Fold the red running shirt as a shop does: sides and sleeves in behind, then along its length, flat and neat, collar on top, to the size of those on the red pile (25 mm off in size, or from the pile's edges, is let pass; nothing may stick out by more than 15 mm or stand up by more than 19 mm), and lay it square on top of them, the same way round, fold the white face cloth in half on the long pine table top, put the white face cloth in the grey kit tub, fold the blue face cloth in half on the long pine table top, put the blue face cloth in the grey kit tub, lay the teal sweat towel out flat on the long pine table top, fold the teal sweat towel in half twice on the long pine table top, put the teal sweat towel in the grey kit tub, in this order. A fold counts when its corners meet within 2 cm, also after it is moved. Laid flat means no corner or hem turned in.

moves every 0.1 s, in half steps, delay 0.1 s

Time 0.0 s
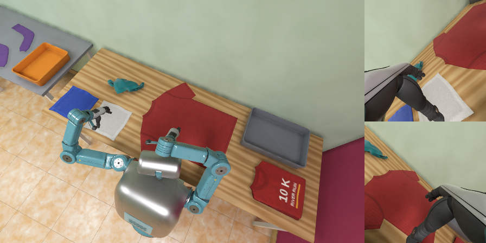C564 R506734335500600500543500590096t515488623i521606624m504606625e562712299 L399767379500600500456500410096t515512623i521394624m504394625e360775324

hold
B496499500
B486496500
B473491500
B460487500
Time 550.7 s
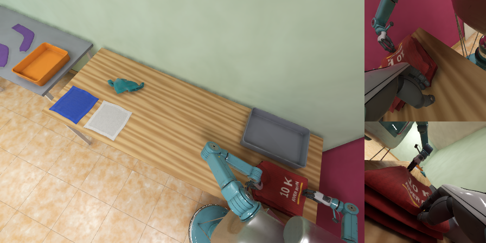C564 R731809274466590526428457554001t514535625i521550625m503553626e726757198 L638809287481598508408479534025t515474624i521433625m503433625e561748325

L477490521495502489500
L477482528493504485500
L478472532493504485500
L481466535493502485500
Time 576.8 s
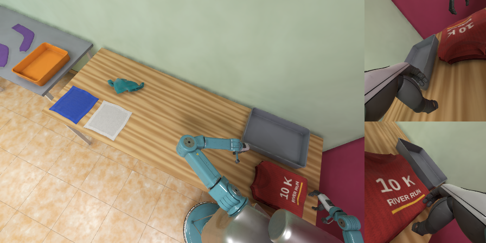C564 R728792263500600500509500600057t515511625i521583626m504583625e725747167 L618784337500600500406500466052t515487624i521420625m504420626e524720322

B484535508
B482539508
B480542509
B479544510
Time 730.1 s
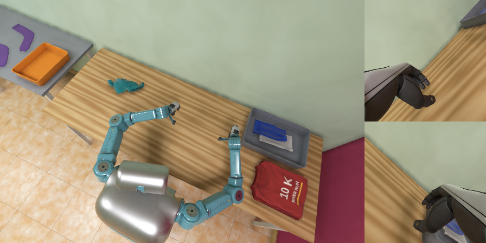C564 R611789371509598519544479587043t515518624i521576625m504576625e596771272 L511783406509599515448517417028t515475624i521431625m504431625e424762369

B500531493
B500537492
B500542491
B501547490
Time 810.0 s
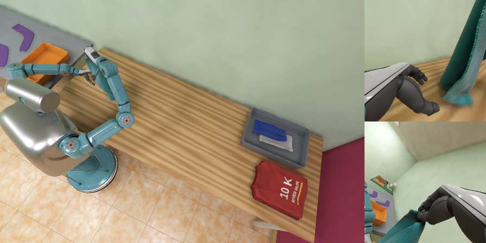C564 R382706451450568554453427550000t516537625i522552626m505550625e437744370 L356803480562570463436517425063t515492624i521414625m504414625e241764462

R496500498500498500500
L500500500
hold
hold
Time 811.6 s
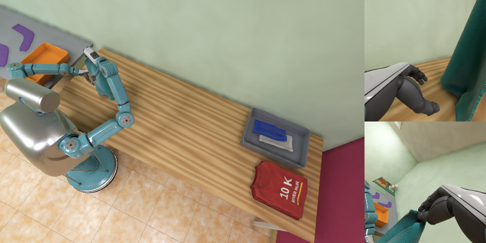C564 R381707450449568552452427549000t516537625i522552626m505550625e437744370 L355803481562570463436517425063t515492624i521414625m504414625e241764462

hold
hold
hold
hold
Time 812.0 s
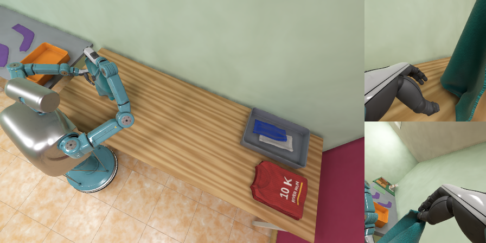C564 R381707450449568552452427549000t516537625i522552626m505550625e437744370 L355803481562570463436517425063t515492624i521414625m504414625e241764462

hold
hold
hold
hold
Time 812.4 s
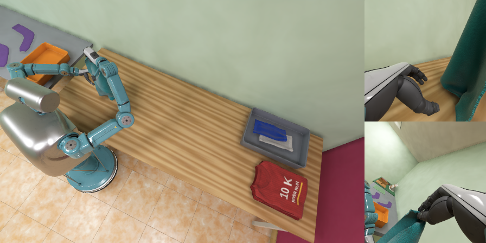C564 R381707450449568552452427549000t516537625i522552626m505550625e437744370 L355803481562570463436517425063t515492624i521414625m504414625e241764462

hold
hold
hold
hold
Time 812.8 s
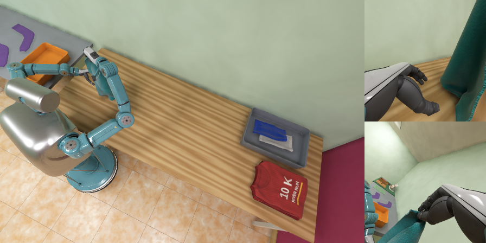C564 R381707450449568552452427549000t516537625i522552626m505550625e437744370 L355803481562570463436517425063t515492624i521414625m504414625e241764462

hold
hold
hold
hold
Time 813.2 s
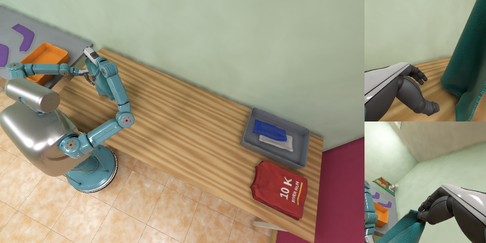C564 R381707450449568552452427549000t516537625i522552626m505550625e437744370 L355803481562570463436517425063t515492624i521414625m504414625e241764462

hold
hold
hold
hold
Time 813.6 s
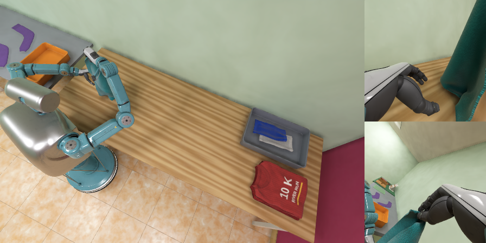C564 R381707450449568552452427549000t516537625i522552626m505550625e437744370 L355803481562570463436517425063t515492624i521414625m504414625e241764462

hold
hold
hold
hold
hold
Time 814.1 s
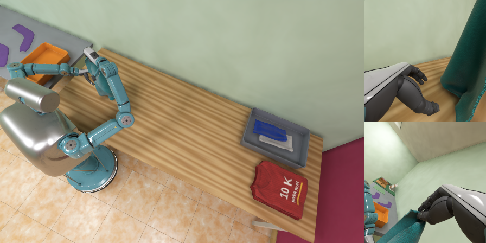C564 R381707450449568552452427549000t516537625i522552626m505550625e437744370 L355803481562570463436517425063t515492624i521414625m504414625e241764462

hold
hold
hold
hold
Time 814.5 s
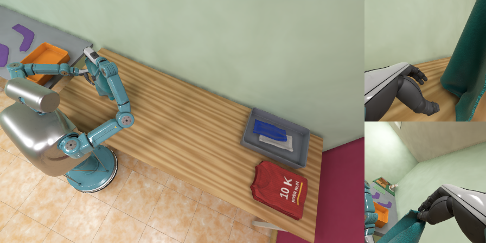C564 R381707450449568552452427549000t516537625i522552626m505550625e437744370 L355803481562570463436517425063t515492624i521414625m504414625e241764462

hold
hold
hold
hold
hold
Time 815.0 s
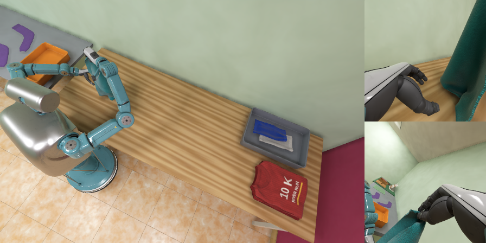C564 R381707450449568552452427549000t516537625i522552626m505550625e437744370 L355803481562570463436517425063t515492624i521414625m504414625e241764462

hold
hold
L500500496t500498500i500503500m500502500
L499502491t500496500i500505500m500505500
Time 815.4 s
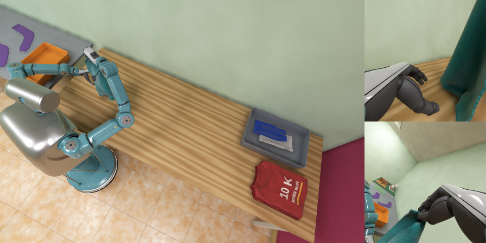C564 R381707450449568552452427549000t516537625i522552626m505550625e437744370 L355803480562570463436517425063t515492624i521414625m504414625e241764462

L500502484t500495500m500505500
L499504479t500499500i500501500m500501500
L500504472498500501500t500493500i500505500m500502500
L499506468t500499500i500501500m500501500
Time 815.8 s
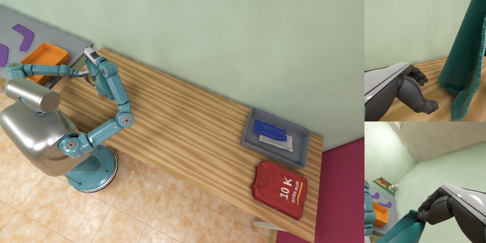C564 R381707450449568552452427549000t516537625i522552626m505550625e437744370 L355803477562570463436517425055t516489625i521419625m504418625e240764461

L498506466t500496500i500503500m500503500
L498508466499500503500t500501500i500499500m500501500
L499508468i500499500
L501506467m500499500
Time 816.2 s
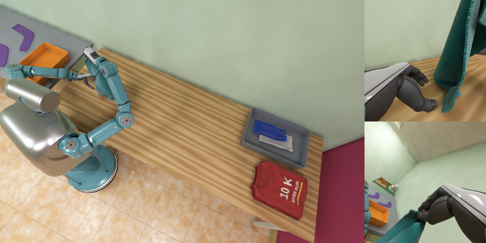C564 R381707450449568552452427549000t516537625i522552626m505550625e437744370 L355805470561570463436516425050t516486625i521421625m504421625e239764460

L500506465498500501500
L498508466
L498508471
L499506475498502501500
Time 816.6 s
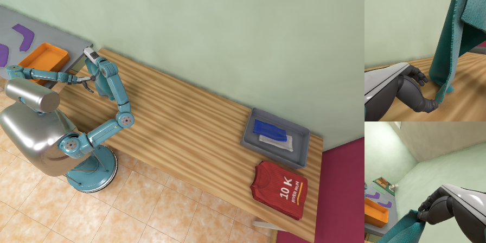C564 R381707450449568552452427549000t516537625i522552626m505550625e437744370 L355806463560570462436515425051t516486625i521420625m504420625e238767459

L500502481
L499502487
hold
hold
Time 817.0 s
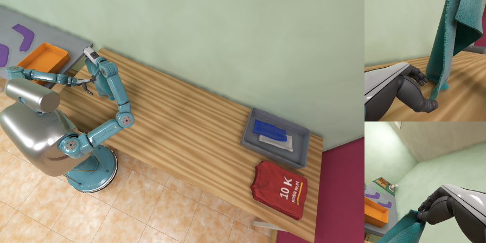C564 R381707450449568552452427549000t516537625i522552626m505550625e437744370 L355807459560570461435514425051t516486625i521420625m504420625e238768458

hold
L502502499500498500500t500499500i500501500m500501500
L505504497t500495500i500505500m500505500
L509508492498498501500
L514512492498496501500t500495500i500505500m500505500
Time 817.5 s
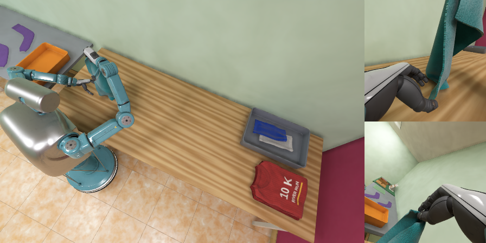C564 R381707450449568552452427549000t516537625i522552626m505550625e437744370 L355807459560570462436514425051t516486625i521421625m504420625e238769458

L516514488498494501500t499500500i500500501m500501500
L516514488498494501500t500493499i500504500m500503500
L516514488498494501500t500498500i500502500e516534495
L516514488500492500500t500494499i500505499m500503499e517534494
